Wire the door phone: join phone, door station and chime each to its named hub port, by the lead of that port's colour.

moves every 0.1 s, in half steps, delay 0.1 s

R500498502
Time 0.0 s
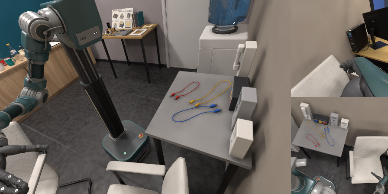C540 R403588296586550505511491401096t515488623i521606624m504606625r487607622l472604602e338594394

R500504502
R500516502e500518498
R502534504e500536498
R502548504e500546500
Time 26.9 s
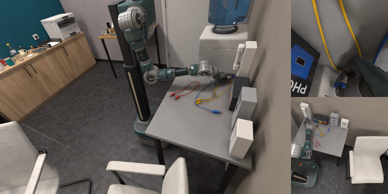C540 R614646444600500501499595530000t508538623i515560627m507545562r490543556l478541551e488627457

hold
R507500497
R509500497
hold
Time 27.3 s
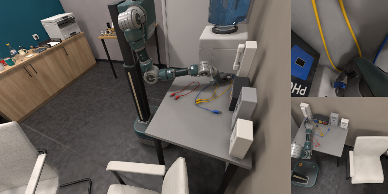C540 R614646444600500501500595530000t508538623i516559626m507545562r490543556l478541551e488627456

R508500499
hold
hold
R508502499505500496500
R508502499509500494500
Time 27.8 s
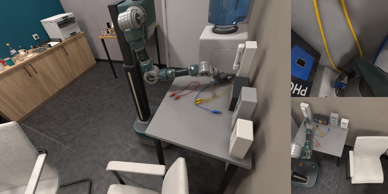C540 R615647444600500501500595530000t508537623i516559626m507545562r490543556l478541551e488627456

R509502497511502495500
R511504498509502494500
R511504498506502495500
hold
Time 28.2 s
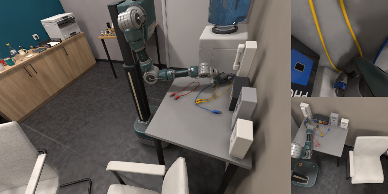C540 R615647443600497501502593536000t508537623i516559626m507545562r490543556l478541551e488627456

hold
R506504502471500504500t508511498i503485495m500500501
R502504504443498512500t508507498i502489496m500500502r500499502l500499501e503500507
R499502504452500510500t507500500i500498498m500499504r500499503l501499505
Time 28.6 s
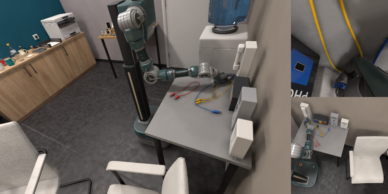C540 R615647444600500502500595530000t508537623i516558626m507545562r490543556l478541551e488627456

R495502504474502506500t505496500i499504499m500499509r500498508l501497506e497500500
R485502511486500502500t503495501i499504500m500499506r500498507l500499506
R475500519489500502500t502496501i499504500r500499506
R470500523492500504500t501498500m499500503r500500504l500500502
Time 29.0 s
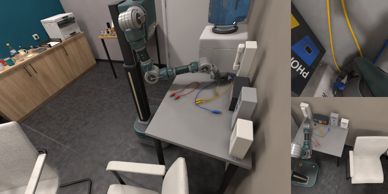C540 R614647445600505502495600506005t515532624i516561625m507544570r490541563l479539557e488627457

R471502524495500504500i500501500m499500504r500500504l501500502e478504511
R481502516m500500503e483504503
R490502508497500500500i500499500e491502499
hold
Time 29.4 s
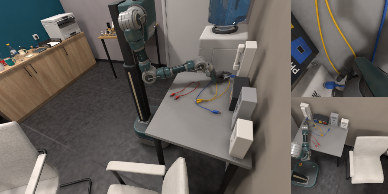C540 R610647448600507501493600502008t515531624i515564626m506543574r490540568l479539560e483628459

Rm500501501
Rr499500499
R498502506
Rt499502500i500497500r500500498
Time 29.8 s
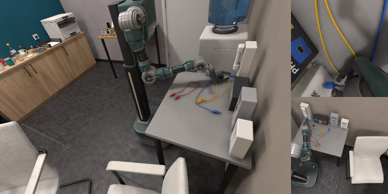C540 R609647448600507501493600501008t516531624i515563625m506544574r490540568l479539560e483628459

Rt500504500i501495500
Rt500504500i501495500
Rt500504500i501495500
Rt499504500i500495500
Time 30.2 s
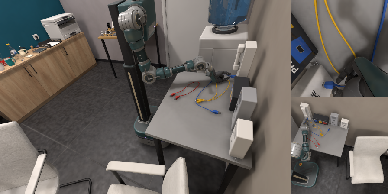C540 R609647448600507501493600501002t515534624i516558626m506544574r490540566l479539560e483628459

Rt499504500i500494500
Rt500504500i500500499
R499500504t500505500
Rt500505500
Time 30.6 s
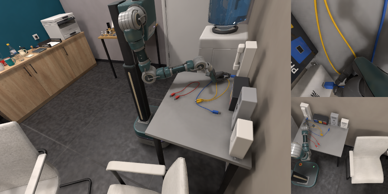C540 R609647448600507501492600501000t515537625i516555626m506544574r490540566l479539560e483628459

Rt500506500
Rt501507499i499500500
R499502504
Rt501509497i501492498m500500499r500500499l500500499
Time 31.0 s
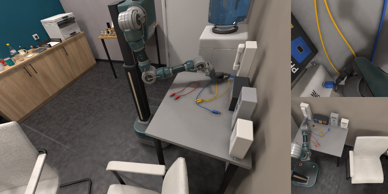C540 R609647448600507501493600501000t515541625i516558626m506544574r490540566l479539560e483628459

Rm500500497r500501498l500500498
Rr500500497l500500498
R502502501t501509497m500500498r500500498l500500498
R506500499i502492498m500500498r500501498
R508498496
R513496492t501510496i501492497l501501499
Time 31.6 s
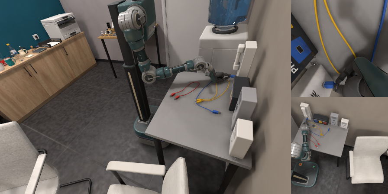C540 R609647448600507501493600501000t515541625i516557626m506544571r490540563l478539557e484628459

R517492490t502512496i501490496m500500499r500500499
R520490489t502512496i501489496l500500499
R521490490t504512496m500500499r500500498l500500499
R524490490t504508498i501492497r500500499
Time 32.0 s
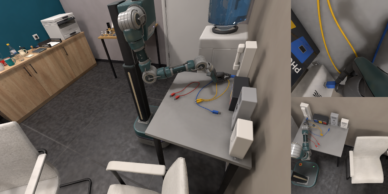C540 R610646447600508502492600501000t511543624i516557626m506544570r490541562l479540556e485628458

R527488489t505507498
R530488489r500500501
hold
hold
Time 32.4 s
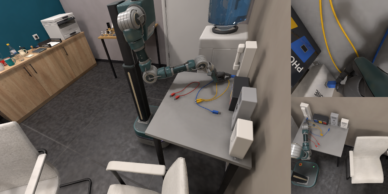C540 R611646447600509502491600502000t511545623i516558625m506544569r490541561l479540556e486627458

R525488488
R521488488
R522486486
R523486484
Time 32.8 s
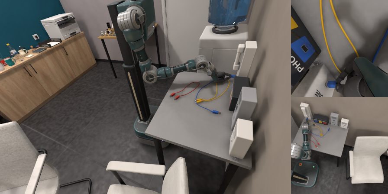C540 R610646447600509502491600502000t511545623i516559625m506544569r490541562l479540556e486627458

R527484482
R526488487
R526486487t504507498i502489497
R529488486t504508498i502488497
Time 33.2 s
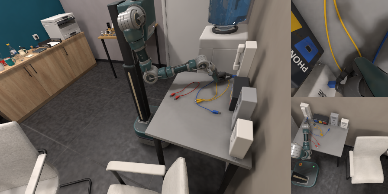C540 R611645445600510502490600502000t512545623i516559625m506544569r490541562l479540556e487627457

Rt503509497i502487496r500500499
Rt504510497i503486496m500500499
Rt504511496i503485495l500500499
Rt504513495i503484494m500500499r500501499
R528488488t504514495i503483494m500500498r500501498
R516496494t504515494i503482493l501501499
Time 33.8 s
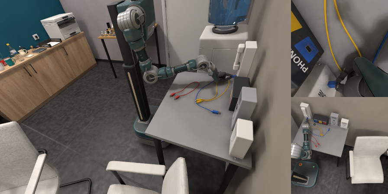C540 R611645445599510502490599502000t512545624i516558625m506544568r490541560l478540555e487627457

R503504500t504516494i503481493e488502499
R495508504t505517493i504480492m500500499r500500499l500501499
R488510506t505518492i504480492m500500499l500500499
R490506508t504520491i503480491m500500498r500500499l500500499
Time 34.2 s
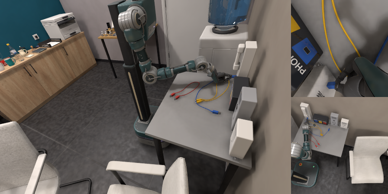C540 R610646446600508502492600502000t514544624i519556625m507544566r490542559l478541554e485627457

Rt502522490i499480491r500501499l500500499
Rt502523489i498479490r499501498
hold
Rt503521490m500501499l500501499
